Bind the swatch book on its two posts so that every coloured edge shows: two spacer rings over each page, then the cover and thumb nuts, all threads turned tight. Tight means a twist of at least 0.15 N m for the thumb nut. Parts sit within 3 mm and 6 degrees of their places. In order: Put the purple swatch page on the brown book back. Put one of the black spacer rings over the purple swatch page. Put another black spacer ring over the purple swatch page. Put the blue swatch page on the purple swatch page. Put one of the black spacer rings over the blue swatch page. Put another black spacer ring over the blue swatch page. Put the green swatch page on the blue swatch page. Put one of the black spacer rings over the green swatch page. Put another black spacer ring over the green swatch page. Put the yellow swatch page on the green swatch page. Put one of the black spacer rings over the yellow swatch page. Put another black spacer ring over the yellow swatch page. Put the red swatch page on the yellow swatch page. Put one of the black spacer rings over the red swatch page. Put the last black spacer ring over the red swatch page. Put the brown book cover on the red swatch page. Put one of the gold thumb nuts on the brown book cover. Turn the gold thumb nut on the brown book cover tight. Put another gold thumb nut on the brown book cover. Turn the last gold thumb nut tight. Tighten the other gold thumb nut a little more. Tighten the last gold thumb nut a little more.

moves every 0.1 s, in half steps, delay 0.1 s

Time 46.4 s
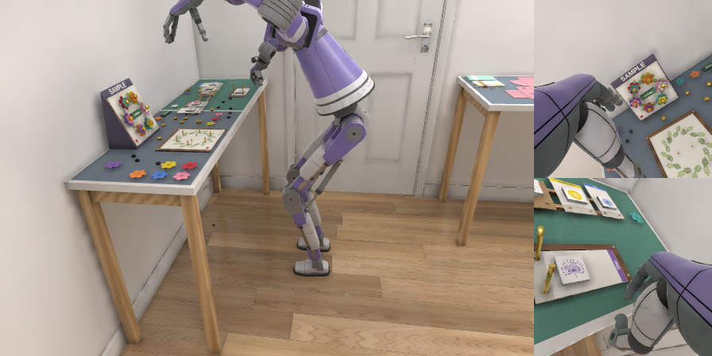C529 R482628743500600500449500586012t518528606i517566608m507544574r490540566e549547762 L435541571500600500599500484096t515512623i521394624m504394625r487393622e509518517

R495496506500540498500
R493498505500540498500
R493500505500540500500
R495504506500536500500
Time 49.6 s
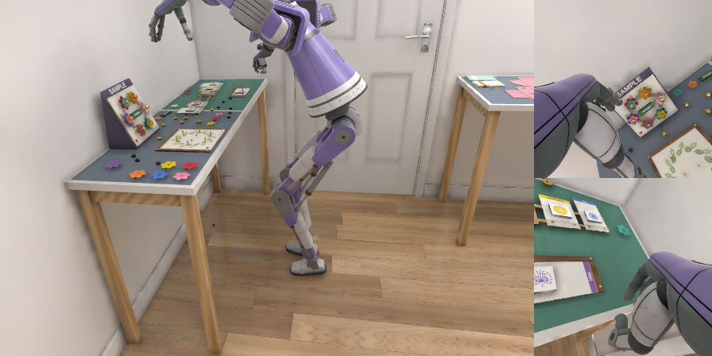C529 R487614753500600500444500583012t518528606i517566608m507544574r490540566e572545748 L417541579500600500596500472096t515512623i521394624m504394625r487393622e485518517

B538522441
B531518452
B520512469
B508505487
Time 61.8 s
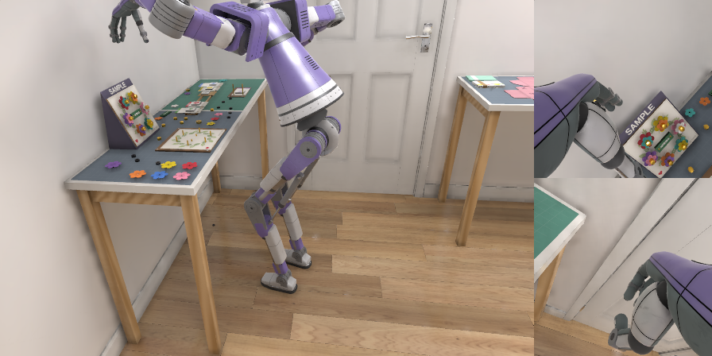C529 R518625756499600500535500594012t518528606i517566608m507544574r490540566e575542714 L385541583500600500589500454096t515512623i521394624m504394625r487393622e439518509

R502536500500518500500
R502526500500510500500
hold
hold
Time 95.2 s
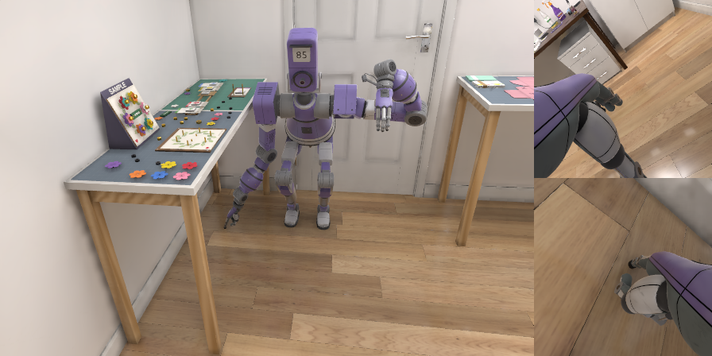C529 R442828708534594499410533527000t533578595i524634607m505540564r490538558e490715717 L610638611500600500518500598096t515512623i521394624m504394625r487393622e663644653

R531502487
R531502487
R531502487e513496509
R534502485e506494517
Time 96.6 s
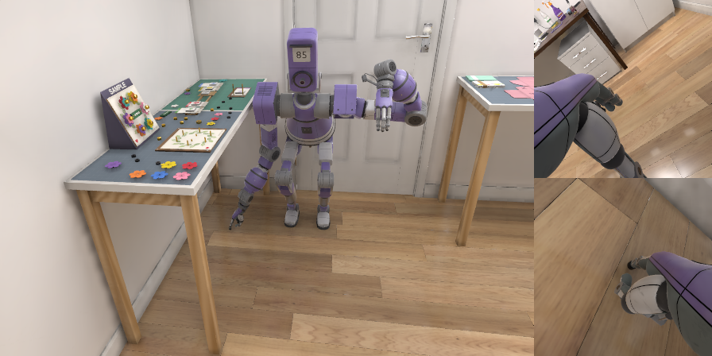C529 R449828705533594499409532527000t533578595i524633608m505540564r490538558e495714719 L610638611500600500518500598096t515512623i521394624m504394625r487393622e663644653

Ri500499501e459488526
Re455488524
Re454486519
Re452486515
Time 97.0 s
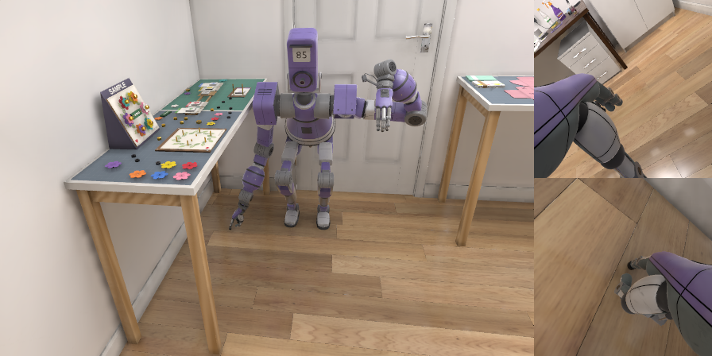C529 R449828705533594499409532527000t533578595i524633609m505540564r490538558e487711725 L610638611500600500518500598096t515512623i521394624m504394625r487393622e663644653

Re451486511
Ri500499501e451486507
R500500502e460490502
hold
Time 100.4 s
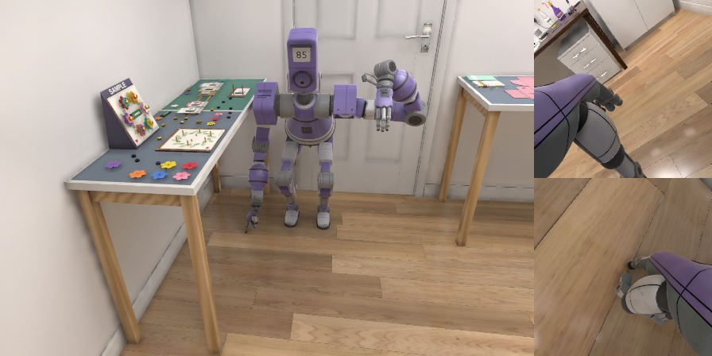C529 R473825695546589495415545526000t533578595i524632609m505540564r490538558e482708731 L610638611500600500518500598096t515512623i521394624m504394625r487393622e663644653

R477480508501496512500
R465496510500492524500
R459506512499490528500
R456510514501488530500e509506491
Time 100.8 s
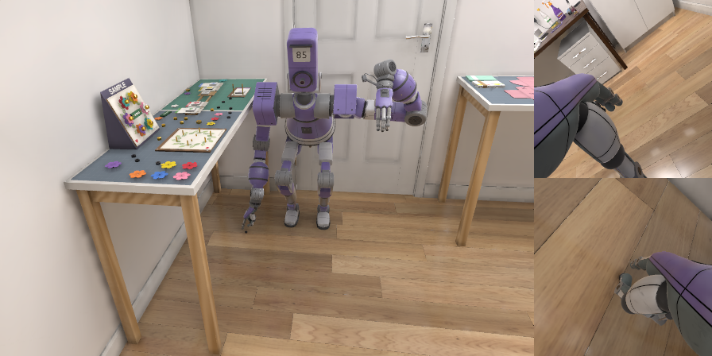C529 R468822696538592496410538523000t533578595i524631610m505540564r490538558e483706734 L610638611500600500518500598096t515512623i521394624m504394625r487393622e663644653

R457510512501490530500e499508488
R457510512501490532500e502510484
R463510510501490528500e502510482
R469510509500490524500e496510479
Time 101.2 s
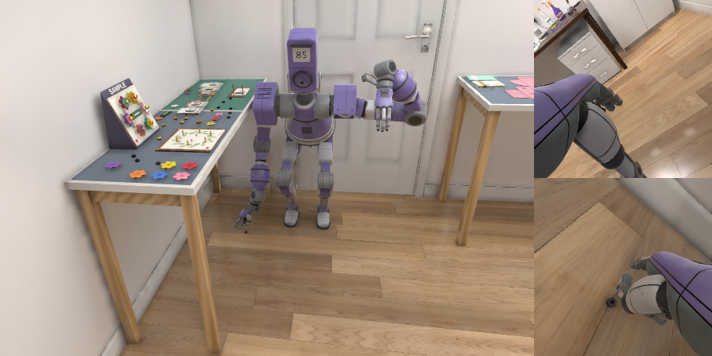C529 R457825699514599499402514515000t533578595i524631610m505540564r490538558e485708732 L610638611500600500518500598096t515512623i521394624m504394625r487393622e663644653

R479506506500494516500e495506485
hold
hold
hold
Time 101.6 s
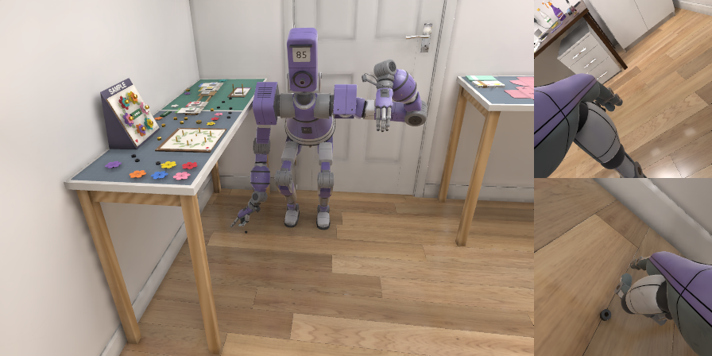C529 R453826700505600500401505511000t533578595i524631610m505540564r490538558e484709729 L610638611500600500518500598096t515512623i521394624m504394625r487393622e663644653

Rt500498502i499498501
Rt499484515i497493505m500500502r500500501
Rt493452530i494484510m501501505r500501503
Rt486425527i493479512m501502507r500501504
Rt485429513i494482509m501501506r500502506
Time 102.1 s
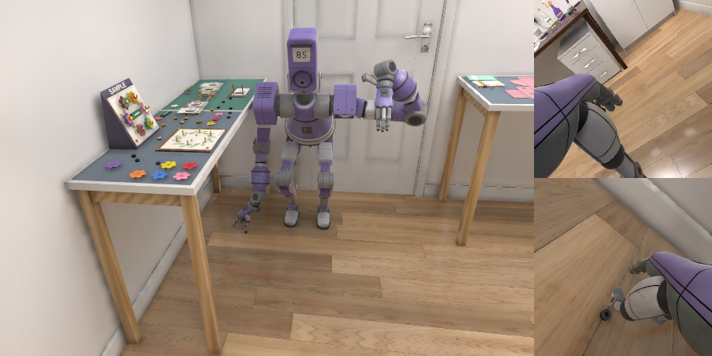C529 R453826700505600500401505512005t532562612i521624615m506540566r490538559e484709729 L610638611500600500518500598096t515512623i521394624m504394625r487393622e663644653

Rt488453498m500502505
Rt494478495m500502504
hold
Rt499497499
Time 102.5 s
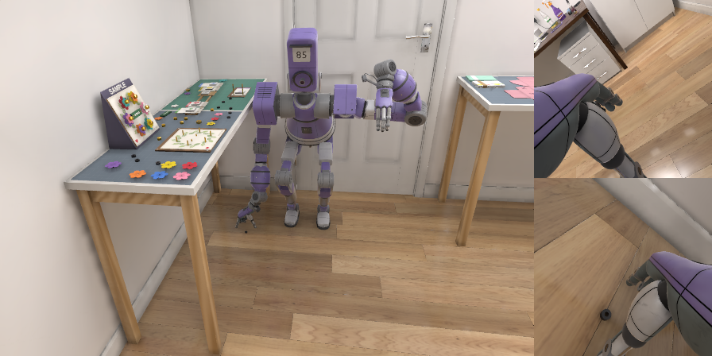C529 R453826700505600500401505512069t516489623i515605624m506543574r490540565e484709729 L610638611500600500518500598096t515512623i521394624m504394625r487393622e663644653

Rr500500501
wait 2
R500502500t500509501i500496501
R500504500t500515501i500490501
R500504498t500515499i500488501
R500504498t500512493i500491499
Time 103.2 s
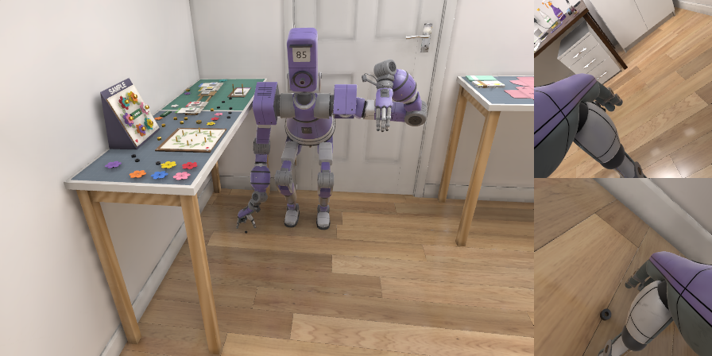C529 R453826700505600500401505512060t515496624i515599626m506544574r490540566e484709728 L610638611500600500518500598096t515512623i521394624m504394625r487393622e663644653

R500504500t500512486i500491491
R500504502t500510485i500489484
R500504500t501510489i501489484
R500504500t501512494i501490490
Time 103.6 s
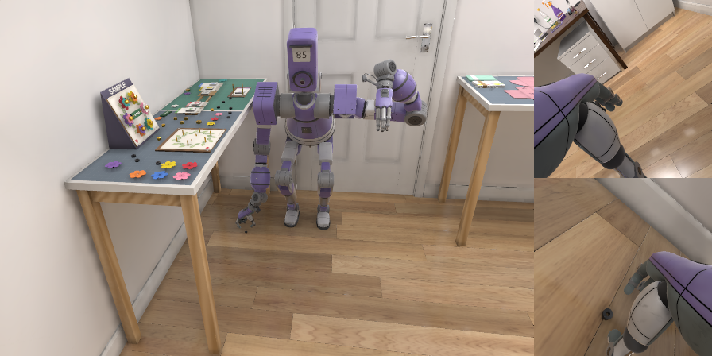C529 R453827700505600500401505512035t516513612i515583617m506544574r490540566e484710727 L610638611500600500518500598096t515512623i521394624m504394625r487393622e663644653

R500504500t501510498i501490497
R500504502t501504499i501494499
R500504500i500495500
R500504500t500499500i501496500
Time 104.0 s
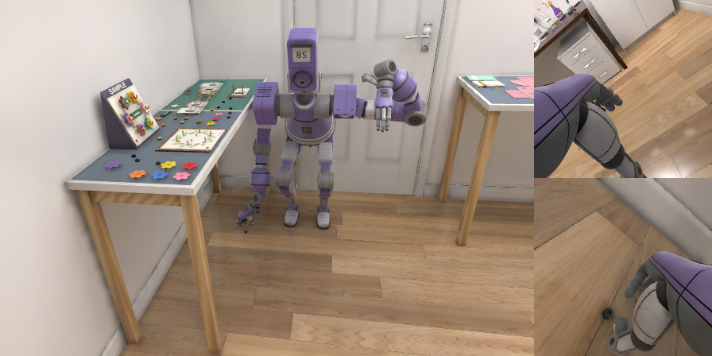C529 R453828700505600500401505512018t517524606i517571608m506544574r490540566e484710726 L610638611500600500518500598096t515512623i521394624m504394625r487393622e663644653

R500504498
R500504500t500503500i500498500
R500504500t500501500
R500504500t500503499i500496498m500500498r500501498
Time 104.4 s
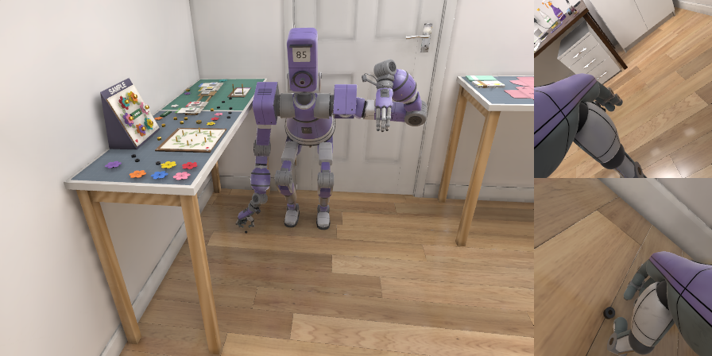C529 R453829700505600500401505512016t517524606i518567608m506544574r490540566e484711725 L610638611500600500518500598096t515512623i521394624m504394625r487393622e663644653

R500504500t500501500i500499500m499500500r500501500
R500504500t500502500i500498500m500500499r500500499
R500504500i500502501m500500501r500500501
R500504500
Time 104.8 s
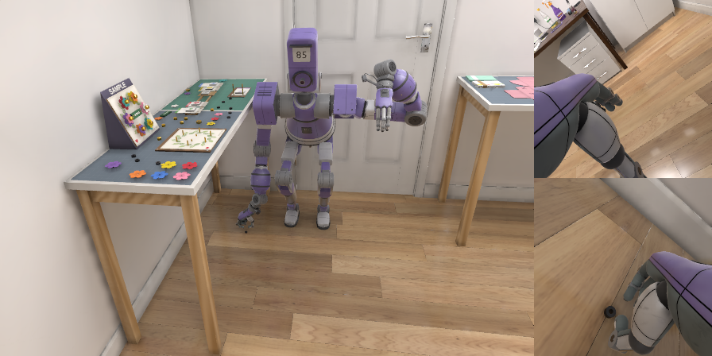C529 R453829700505600500401505512012t517527606i517565607m506543573r490541566e485711724 L610638611500600500518500598096t515512623i521394624m504394625r487393622e663644653

R500504500
R500504500
R500504500
R500504500
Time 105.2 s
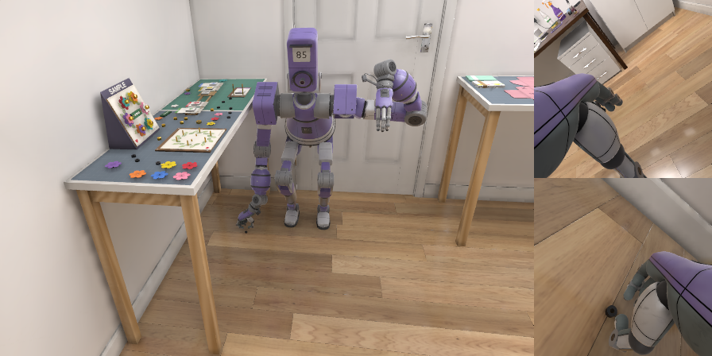C529 R453830700505600500401505512012t517528606i518567608m506543574r490541566e485712723 L610638611500600500518500598096t515512623i521394624m504394625r487393622e663644653

hold
hold
hold
R498510496
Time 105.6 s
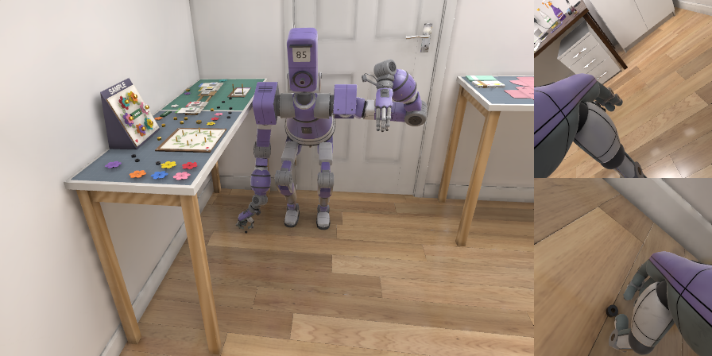C529 R453831700505600500401505512012t517528606i518567608m506543574r490541566e485712722 L610638611500600500518500598096t515512623i521394624m504394625r487393622e663644653

R499518492
R499522492
R500522496
R502520498
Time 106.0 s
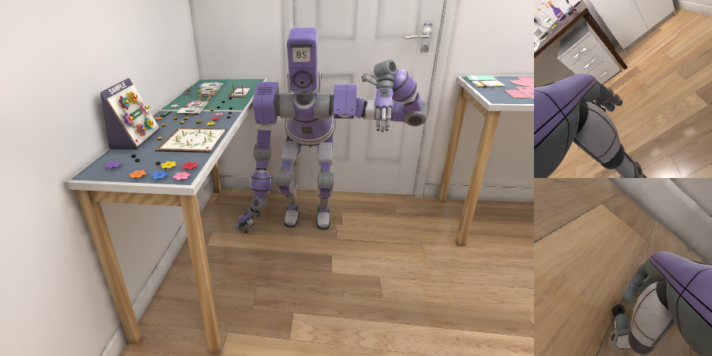C529 R453834699505600500401505512012t517528606i518567608m506543574r490541566e485714717 L610638611500600500518500598096t515512623i521394624m504394625r487393622e663644653

R502516500
hold
R500504500
hold
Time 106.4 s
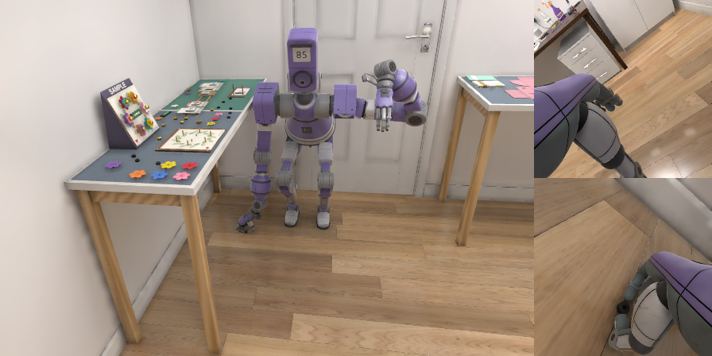C529 R453837699504600500401504512012t517528606i518565606m506543574r490541566e485716710 L610638611500600500518500598096t515512623i521394624m504394625r487393622e663644653

Ri499502502
hold
R502502498500500502500
R502500498500500504500i499503503
hold
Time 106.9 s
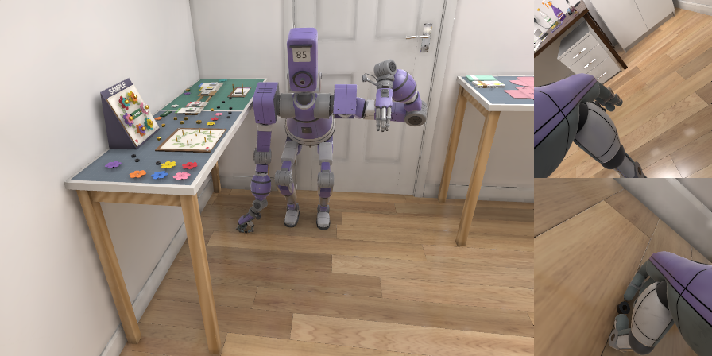C529 R453837699504600500401504512012t517528606i518565606m506543574r490541566e485716710 L610638611500600500518500598096t515512623i521394624m504394625r487393622e663644653

hold
R500502500500500500500
Ri499503502
hold
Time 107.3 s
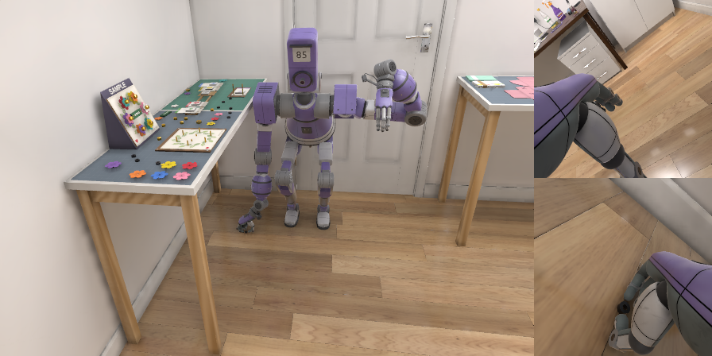C529 R453837699502600499401502512012t517528606i517566607m506543574r490541566e485716709 L610638611500600500518500598096t515512623i521394624m504394625r487393622e663644653

Rt501502500i500499501
R500500500t501505501i501496501
hold
Ri500495500
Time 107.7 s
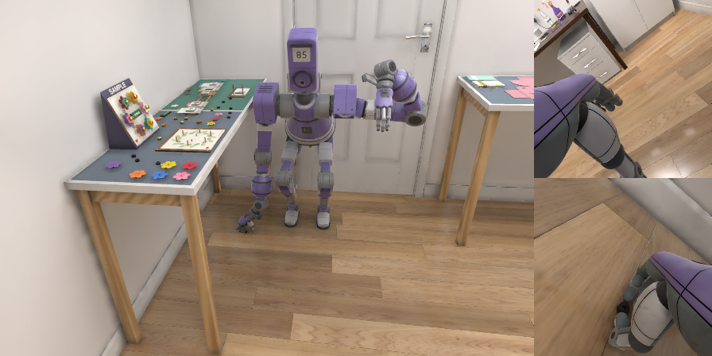C529 R453837699502600499401502512010t517529606i518565608m506543574r490541566e485716709 L610638611500600500518500598096t515512623i521394624m504394625r487393622e663644653

Rt500502500i500495500
Ri500495500
Rt500498499i500499499
Rt500500498i501497498m500500499r500500499
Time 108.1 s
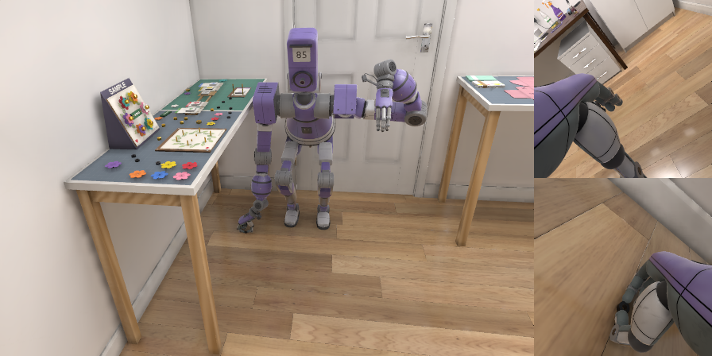C529 R453837699502600499401502512005t518533607i518561608m506543574r490541566e485716709 L610638611500600500518500598096t515512623i521394624m504394625r487393622e663644653

R502500500t500503497i501496497m500500497r500500497
R500492500t501505498i501495498
R500484500t501506498i501495498m500500497r500500497
R500480500m500500497r500500497
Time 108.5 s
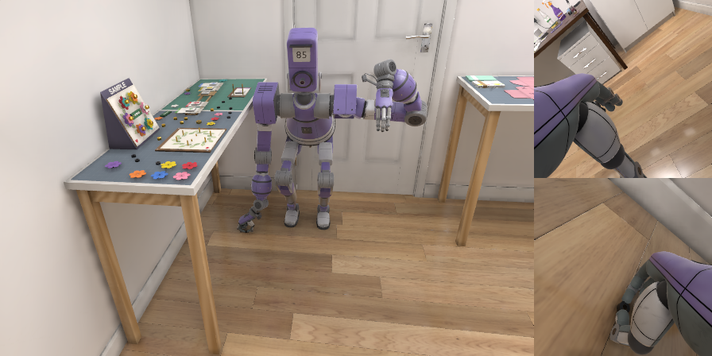C529 R453836699502600499401502512004t518533605i519559607m506543571r490541563e486716711 L610638611500600500518500598096t515512623i521394624m504394625r487393622e663644653

R498480500i500495498m500500497
R498480500i500494498m500500497r500500497
R500480500i501494498m500500497r500500497
hold
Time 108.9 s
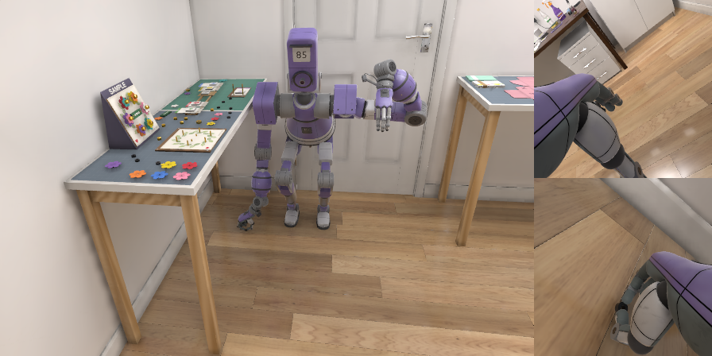C529 R453832699502600500401502512003t518533606i518559607m506544568r490541560e486713719 L610638611500600500518500598096t515512623i521394624m504394625r487393622e663644653

R500496500t500506498i501494498m500500497r500501497
hold
hold
R500508500t500507497i501494497m500501498r499501499
